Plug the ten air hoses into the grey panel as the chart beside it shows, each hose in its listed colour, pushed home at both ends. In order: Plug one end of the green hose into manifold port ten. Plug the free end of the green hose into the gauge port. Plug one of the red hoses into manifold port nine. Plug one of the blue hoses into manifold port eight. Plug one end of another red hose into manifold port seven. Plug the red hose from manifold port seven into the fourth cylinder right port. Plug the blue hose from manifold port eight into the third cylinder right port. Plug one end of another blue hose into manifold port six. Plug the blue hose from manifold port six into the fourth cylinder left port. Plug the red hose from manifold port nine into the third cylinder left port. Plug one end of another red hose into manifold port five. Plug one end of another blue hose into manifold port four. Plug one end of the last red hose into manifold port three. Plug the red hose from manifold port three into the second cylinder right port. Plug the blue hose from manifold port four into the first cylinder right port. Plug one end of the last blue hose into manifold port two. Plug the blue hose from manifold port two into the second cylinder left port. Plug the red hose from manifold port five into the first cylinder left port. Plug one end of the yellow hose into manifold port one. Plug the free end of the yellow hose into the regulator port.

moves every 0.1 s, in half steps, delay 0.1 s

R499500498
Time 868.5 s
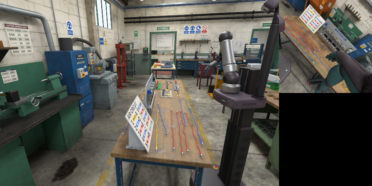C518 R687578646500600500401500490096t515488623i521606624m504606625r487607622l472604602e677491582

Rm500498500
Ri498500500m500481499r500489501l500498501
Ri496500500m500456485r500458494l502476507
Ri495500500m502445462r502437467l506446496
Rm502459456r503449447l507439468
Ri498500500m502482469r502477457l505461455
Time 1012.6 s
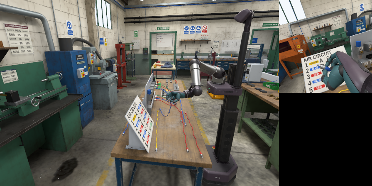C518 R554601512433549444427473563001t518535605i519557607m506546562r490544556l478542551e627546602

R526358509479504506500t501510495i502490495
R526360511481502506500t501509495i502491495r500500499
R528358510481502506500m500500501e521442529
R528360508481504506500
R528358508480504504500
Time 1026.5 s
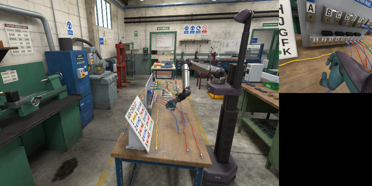C518 R571656585473593475431500573014t517527606i517567608m506543574r490541566l479539560e619551645

R523504370499454498500
R522504368501452498500
R522502368502452499500e497520436
R522502368502452499500e499522435
R521502370500454500500e500526439
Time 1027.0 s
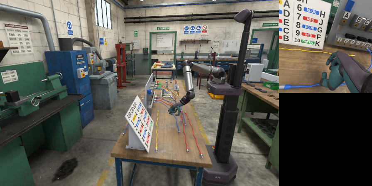C518 R576657557484594468411500545014t517527606i517567608m506543574r490541566l479539560e618554631

R521510378500456500500
R519516392500460500500
R516534416500470500500
R510548443500478500500
R505560469
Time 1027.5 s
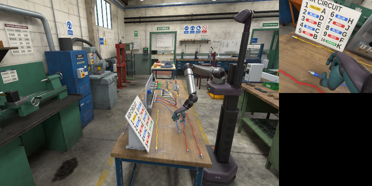C518 R580660532495594466401500516014t517527606i517567608m506543574r490541566l479539560e618559619

R505562488
R503552497
R502538501
hold
R503508503
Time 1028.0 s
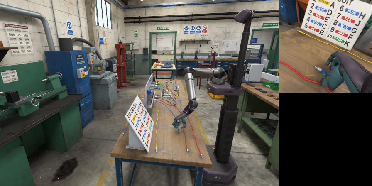C518 R581672528497594466401500511014t517527606i517567608m506543574r490541566l479539560e618568614

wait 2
R502498501
hold
R502500499t500502500i500498500
R501506496500502500500t500507498i501493498m500500498r500500498l500501498
R500514494t500503499i500497499m500500501r500499500l500501500
R500522492500504500500t501508497i501493497m500500498r500500498l500500498
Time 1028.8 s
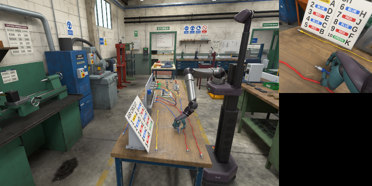C518 R581673528496594466401500511010t517529606i518565607m506543573r490541565l479539559e618569613

R500526494t500499500i500499500m500500501r500500501l500500501e502532487
R501526498t501503499i501495499m500500498r500501498l500500499
R502522499501502502500t499495502i499504502m500500502r500500502l500500501
R502516501
R502510501
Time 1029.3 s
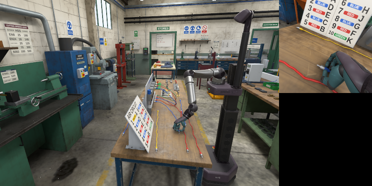C518 R580679527496594466401500513004t518533605i518560606m507543572r490541564l479540558e619574611

R502504501t500498501
hold
hold
Rt500504500i501495500
hold
Rt500504500
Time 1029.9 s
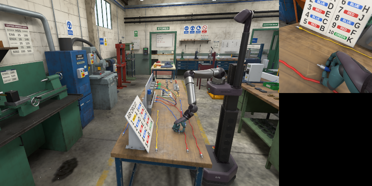C518 R580680527496594466401500514009t518530606i518564608m507543574r490540566l478539559e619575610

Ri500495500
Rt500504500
Rt500500499i500498500
Rt500508496i501493496m500500499r500500499
Rt501517491i503486491m500500497r500500497l500500497
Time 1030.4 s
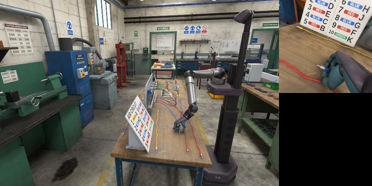C518 R580680527496594466401500514004t518532607i518558608m507543574r490540566l478539559e619575610

Rt502523487i504481487l501500497
R501502502i504482488m500500497r500500497
Rm500500497r500500497l501501498
Rm500500497l501501498
Rt502521488i504481488m500500497r500500497l500500498
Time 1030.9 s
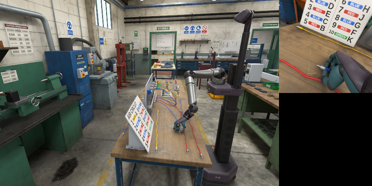C518 R580680526496594466401500514001t518534606i519556607m507543570r490540562l479540556e619575610

Ri504481487m500500497r500500497l500500498
hold
Rt502522487m500500497r500501497l500501498
hold
hold
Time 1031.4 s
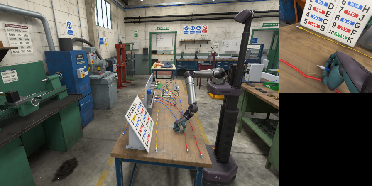C518 R580680526495594466401500514001t518534606i519556607m507543566r491540558l479540553e619575610

R502494506m500501498r499501499l500501499
R501482510
R504462520
R506442532498502501500t503520488i504482488m500501499r500501499
R511428551500508500500t503516491i503485491m500501499l500500499
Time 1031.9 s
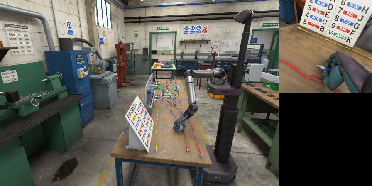C518 R580679527495594467401500514001t517534606i519556608m507544563r490542557l478542551e618573611

R515422569500514500500t502511494i502489494m500501499r500501499l500501499
R521424588502522499500t502510495i502490495r500501499l500500499e495432566
R525430603502528499500t502513493i503488493
R527438615502534499500t502515492i503486492
R526442620502536499500t502517490i504484490m500500501l500500501
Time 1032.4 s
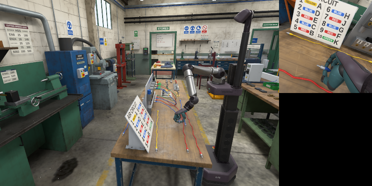C518 R583663542492594467403500525002t518534606i518557608m507546562r490543555l478542550e617559623

R525444624502538499500t502519489i504482488
R523444625501538498500t502521488i504481487
R522446627501538498500t503522487i505480486e518444574
R520448628501538498500l501500500e523446575
R518448628502538499500e527448573
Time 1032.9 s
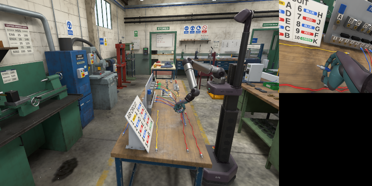C518 R587651567484594471413500549002t517534606i519556608m507546563r490543555l478542551e620546638

R516448627502538499500e532444572
R512448628502538499500e539444572
R510448629502538499500e543444573
R506448628502538499500e549446571
R503448627501538498500e553446570
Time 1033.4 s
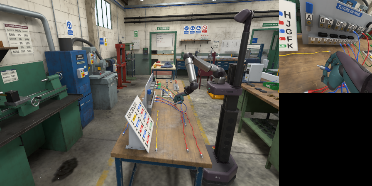C518 R590641594477595477429500571001t517534606i519556608m507546563r490543555l478542551e627534653

R499448626501538498500t502519488i504482487e558448566
R495450627501538498500t502519489i504482488e561450563
R492450626502538499500t502514492i503486491m500500499l500500499e564452558
R490450626502536499500t501510495i502490494e564456554
R486450626502536499500e565460549
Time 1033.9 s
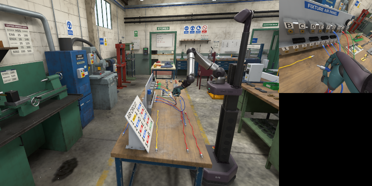C518 R589630620473595485451500587002t517534606i519556608m507546563r490543555l478542551e639523667

R484450626501536498500
R480450625499536498500l500500501
R478452626499538498500
R476460627502538499500
R474474627502538499500e528500531
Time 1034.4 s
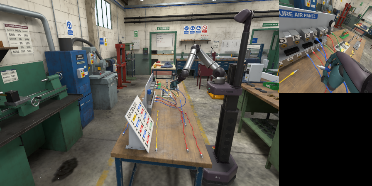C518 R585620646471595492476501597002t517534606i519557608m507546562r490543555l478542551e652516677

R472492628502536499500e513514536
R470510628499536498500
R467524625499534498500
R462532616502532499500
R453536598502528499500
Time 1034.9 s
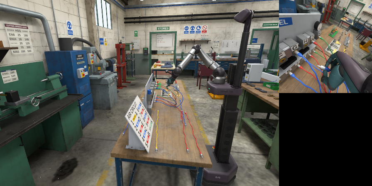C518 R578619673471596500502501600002t517534606i519557608m507546562r490543555l478542551e655518684

R442536576502520499500t501512494i502489493m500499501
R430532551500512500500t502514493i503487492r500500501
R426528533t502516491i503485490
R431520519t503518490i504483489
R443512511t502520488i504482487l501500500
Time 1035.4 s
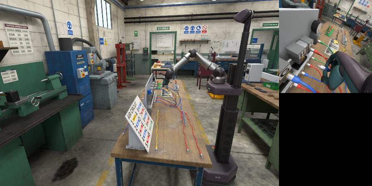C518 R565626689472596504516500599001t517534606i518556608m507545563r490543556l478542551e647529686

R458504507t503522487i504480486
R474502504t502518490i503483489m500501499r499500499
R486500502t502513493i503487492r499501498l500500499
Rt501510495i501490494r500501499
Ri502490494
